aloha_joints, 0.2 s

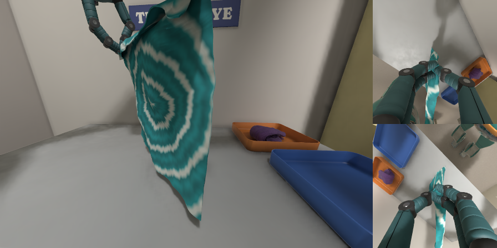R joints 141 38 -75 108 -63 98 145, 339 20 300, 14 -14 -98, -70 69 -20, 0, tips 0 -4 146, 12 7 147, -12 1 145. L joints 113 73 -61 97 -74 97 9, 519 207 298, 14 -14 -98, 70 -69 20, 0, tips 0 7 145, 12 -3 146, -12 -4 146. Torso joints 427. Base. Head 6 17. Camera 195 10 206, 95 10 -29, 10 -99 0
[1.977, 1.278, -1.073, 1.687, -1.298, 1.690, 0.151, 0.00, 0.000, 0.007, 0.145, 0.012, -0.003, 0.146, -0.012, -0.004, 0.146, 2.456, 0.666, -1.301, 1.880, -1.101, 1.702, 2.534, 0.00, 0.000, -0.004, 0.146, 0.012, 0.007, 0.147, -0.012, 0.001, 0.145, 0.427, 0.000, 0.000, 0.000, 0.102, 0.298]

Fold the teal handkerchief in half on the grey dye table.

[1.977, 1.277, -1.073, 1.687, -1.298, 1.690, 0.151, 0.00, 0.000, -0.007, 0.137, 0.012, 0.008, 0.141, -0.012, 0.007, 0.141, 2.456, 0.667, -1.301, 1.880, -1.100, 1.703, 2.534, 0.00, 0.000, 0.012, 0.137, 0.012, -0.007, 0.141, -0.012, -0.007, 0.141, 0.427, 0.000, 0.000, 0.000, 0.102, 0.298]
